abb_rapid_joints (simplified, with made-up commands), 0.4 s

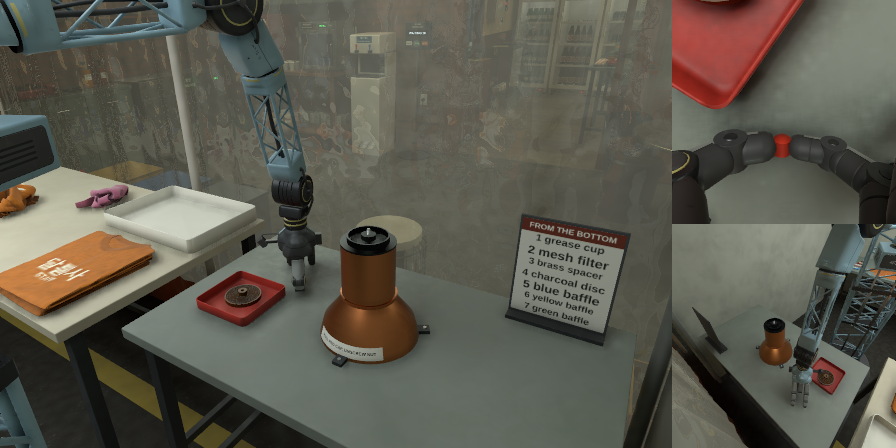R joints 34 80 7 84 -23 16 -26, 649 -322 7, 2 0 -100, 96 27 1, 9, tips 0 -19 157, 30 114 166, 0 14 159, -30 113 167. Torso joints 790. Camera -402 -689 693, 88 22 -42, 22 -97 -3
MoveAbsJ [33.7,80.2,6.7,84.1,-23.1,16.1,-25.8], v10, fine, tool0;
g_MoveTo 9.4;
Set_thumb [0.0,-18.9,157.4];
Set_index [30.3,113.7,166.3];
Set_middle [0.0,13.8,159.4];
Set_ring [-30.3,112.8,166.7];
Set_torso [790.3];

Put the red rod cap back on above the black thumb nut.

MoveAbsJ [33.7,79.2,6.7,84.9,-23.0,16.9,-25.8], v30, fine, tool0;
g_MoveTo 0.0;
Set_thumb [0.0,-15.9,156.2];
Set_index [30.3,114.2,165.3];
Set_middle [0.0,9.7,158.1];
Set_ring [-30.3,106.9,169.7];
